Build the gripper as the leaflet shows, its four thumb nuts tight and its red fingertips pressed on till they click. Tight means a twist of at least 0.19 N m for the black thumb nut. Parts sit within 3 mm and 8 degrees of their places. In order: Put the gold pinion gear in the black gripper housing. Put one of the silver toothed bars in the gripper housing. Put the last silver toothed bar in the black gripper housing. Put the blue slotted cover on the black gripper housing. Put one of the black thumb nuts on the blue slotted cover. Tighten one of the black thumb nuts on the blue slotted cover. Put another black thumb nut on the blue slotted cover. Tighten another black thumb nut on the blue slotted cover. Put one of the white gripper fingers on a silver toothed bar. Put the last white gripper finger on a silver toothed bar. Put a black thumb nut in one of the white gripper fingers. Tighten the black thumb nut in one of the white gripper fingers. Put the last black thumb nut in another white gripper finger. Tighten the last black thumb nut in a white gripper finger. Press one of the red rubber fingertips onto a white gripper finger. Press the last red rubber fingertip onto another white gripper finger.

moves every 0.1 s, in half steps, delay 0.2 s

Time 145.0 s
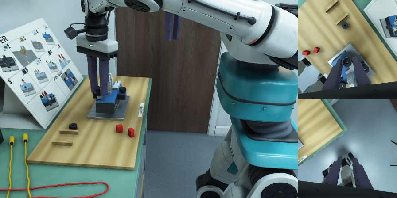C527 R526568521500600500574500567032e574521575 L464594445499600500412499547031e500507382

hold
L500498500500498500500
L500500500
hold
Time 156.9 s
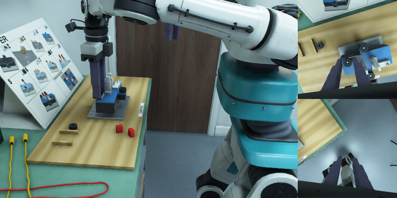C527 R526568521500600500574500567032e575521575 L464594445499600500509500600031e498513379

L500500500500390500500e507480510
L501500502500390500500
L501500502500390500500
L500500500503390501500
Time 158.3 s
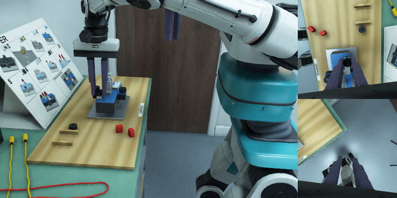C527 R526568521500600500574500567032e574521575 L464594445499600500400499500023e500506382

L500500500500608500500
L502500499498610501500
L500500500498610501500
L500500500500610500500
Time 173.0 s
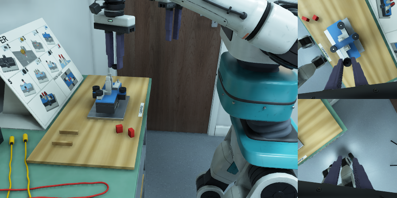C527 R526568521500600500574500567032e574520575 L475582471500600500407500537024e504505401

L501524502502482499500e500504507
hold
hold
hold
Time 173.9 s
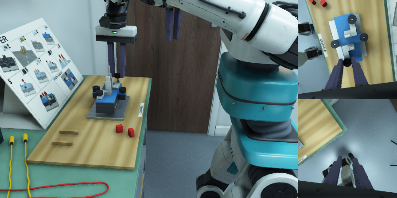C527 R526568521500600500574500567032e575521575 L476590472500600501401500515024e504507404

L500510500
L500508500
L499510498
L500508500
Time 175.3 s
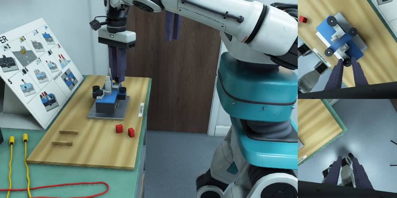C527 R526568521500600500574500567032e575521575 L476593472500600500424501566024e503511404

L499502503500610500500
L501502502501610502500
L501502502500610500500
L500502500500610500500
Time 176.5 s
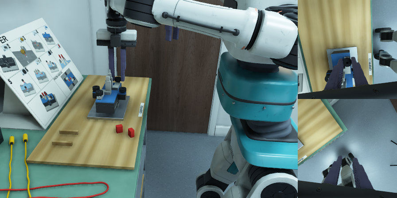C527 R526568521500600500574500567032e575521575 L476593472500600500599500488024e500520401

L498502501500610500500
L500502500500610500500
L500502500500610500500
L500502500500610500500
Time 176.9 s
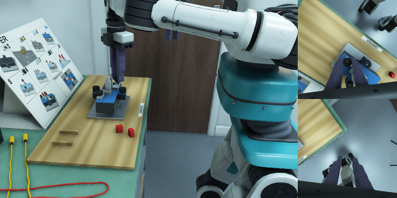C527 R526568521500600500574500567032e575521575 L476593473500600500557500418024e500522402

L499502503500610500500
L499502503500610500500
L499502503500610500500
L500502500500602500510
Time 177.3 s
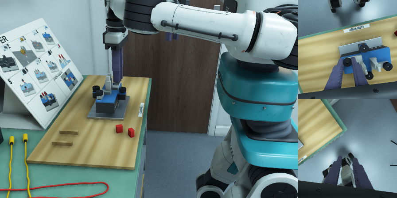C527 R526568521500600500574500567032e575521575 L476593473500600500476500403024e500523401

L500502500500562500507
L500502500500520500500
hold
hold
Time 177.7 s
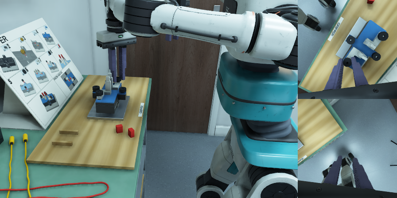C527 R526568521500600500574500567032e575521575 L476593473500600500419500441024e500524401

hold
L500500500500492500500
L500500500500454500500e501488502
L498500501500412500500
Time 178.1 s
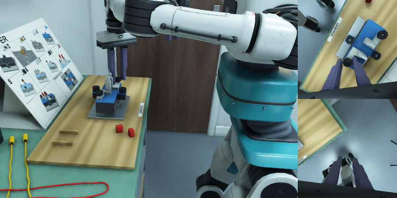C527 R526568521500600500574500567032e575521575 L476594473500600500419500442031e500525401

L501498502501394502500
L500500500500390500500
L500500500500390500500
L500500500500390500500
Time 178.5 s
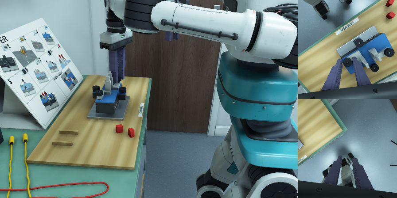C527 R526568521500600500574500567032e575520575 L476594473500600500462500407031e500523401

L500498500500390500500
L500500500500390500500
L500500500501392502500
L500500500501392502500
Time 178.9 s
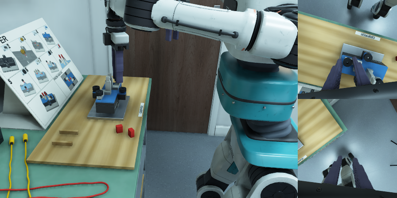C527 R526568521500600500574500567032e575520575 L476594473500600500545500411031e500521402

L500500500502390499500
L500500500502390499500
L500500500500390500500
L500500500500390500500e504484502
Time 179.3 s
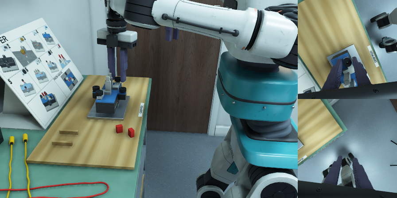C527 R526568521500600500574500567032e575520575 L476594473500600500597500474031e500520402

L500500500501392502500
L501500502501392502500
L500500500500390500500
L500500500500390500500
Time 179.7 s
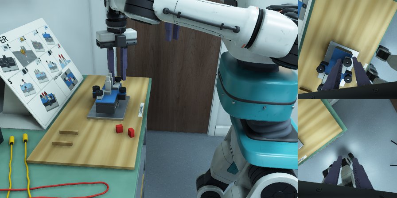C527 R526568521500600500574500567032e575521575 L476594473500600500583500555031e501517402

L500500500500390500500
L500500500500390500500
L500500500500392500500
L500500500500392500500
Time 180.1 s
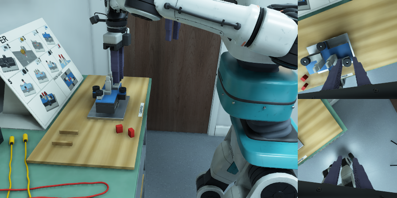C527 R526568521500600500574500567032e575520575 L476594473500600500514500599031e501515403

L500498500501390502500
L500498500501390502500
L500500500500390500500
L500500500500398500469e508482509
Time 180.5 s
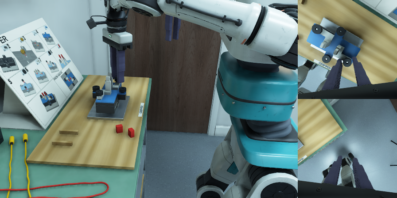C527 R526568521500600500574500567032e575520575 L476594473500600500435500576031e502513404

L500500500500438500500
hold
L500500500500498500500
L500500500
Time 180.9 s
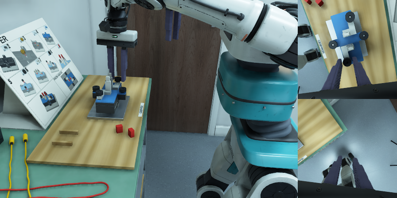C527 R526568521500600500574500567032e575520575 L476594473500600500402500517031e504510405

hold
hold
hold
L500500500500546500500
L500500500500594500500
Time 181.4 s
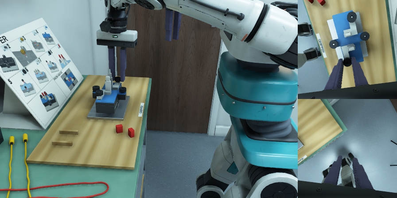C527 R526568521500600500574500567032e575520575 L476594473500600500401500516024e504510405

L500500500499608498500
L500502500500608500500
L500500500500610500500
L500500500500610500500
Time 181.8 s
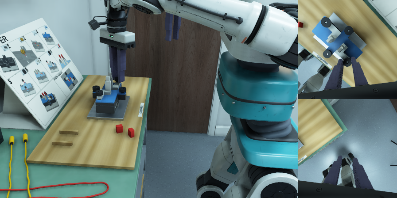C527 R526568521500600500574500567032e575520575 L476594473500600500433500574024e503512404

L498500501500610500500
L498500501500610500500
L500502500500610500500
L500500500500610500500
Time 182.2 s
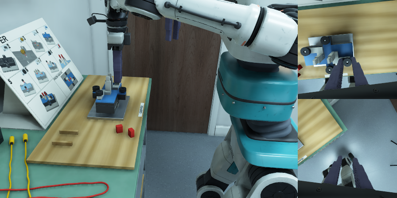C527 R526568521500600500574500567032e575520575 L476594473500600500511500599024e501515403

L500502500500608500500
L500502500500608500500
L500502500500610500500
L500502500500610500500
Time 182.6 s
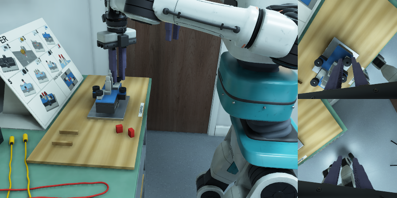C527 R526568521500600500574500567032e575520575 L476594473500600500581500558024e501518402

L500502500500610500500
L500502500499610498500
L500502500497610499500
L500502500498610501500
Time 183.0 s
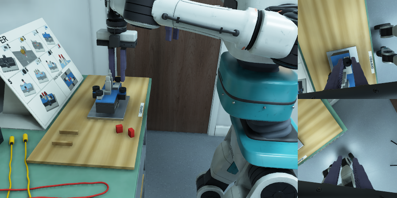C527 R526568521500600500574500567032e575520575 L476594473500600500597500477024e500520401

L500502500500610500500
L500502500499610498500
L500502500499608498500
L500502500500608500500
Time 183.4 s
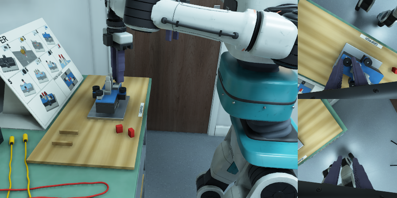C527 R526568521500600500574500567032e575520575 L476594473500600500547500412024e500522401

L500502500500610500500
L500502500500610500500
L500502500500610500500
L500502500500602500510
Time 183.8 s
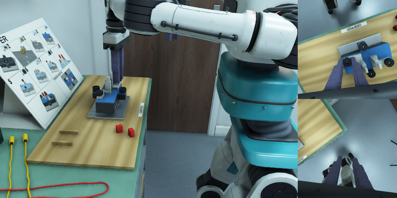C527 R526568521500600500574500567032e575520575 L476594473500600500466500406024e500524401

L500502500500562500507
L500502500500520500500
hold
L498500501500492500500
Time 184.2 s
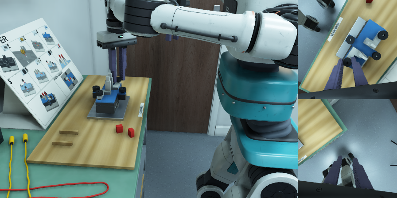C527 R526568521500600500574500567032e575520575 L476594473500600500419500441033e500525402

L500498500500454500500
L500498500501412502500e501488497
L500500500501394502500
L500500500502390499500
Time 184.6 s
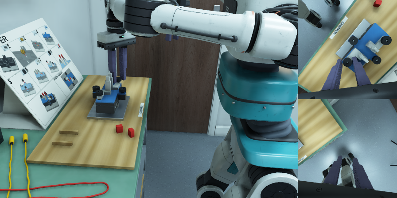C527 R526568521500600500574500567032e575520575 L476594473500600500436500423031e500525402

L500500500502390499500
L500500500500390500500
L500500500500390500500
L500500500500390500500
